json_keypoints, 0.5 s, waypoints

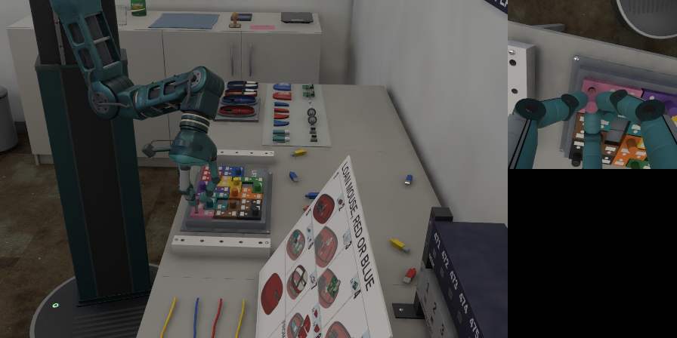R 375 226 70, 2 1 -100, -82 58 -1, 10, tips 0 -14 152, 11 6 152, -11 6 153. Base. Camera 1399 95 687, -85 22 -47, 24 97 0
{"arm": {"points": [373.5, 224.4, 189.7, 387.4, 217.2, 69.8, 363.2, 234.3, 69.6], "thumb": [0.0, -14.4, 152.5], "index": [11.1, 6.4, 151.9], "middle": [-10.6, 6.1, 152.9]}, "base": [0.0, 0.0, 0.000]}

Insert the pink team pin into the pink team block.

{"arm": {"points": [373.5, 224.4, 175.7, 383.4, 220.0, 55.8, 367.1, 231.5, 55.7], "thumb": [0.0, -5.2, 148.3], "index": [1.9, 1.3, 146.7], "middle": [0.6, -1.0, 146.8]}, "base": [-0.5, 0.0, 0.000]}
